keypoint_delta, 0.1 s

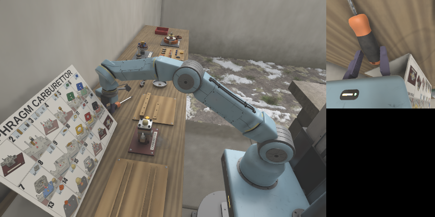R -192 555 699, 0 100 0, 83 0 -55, 42. Camera 579, 5 60 80, 100 -8 0

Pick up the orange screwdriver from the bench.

R499506502499500499499500499
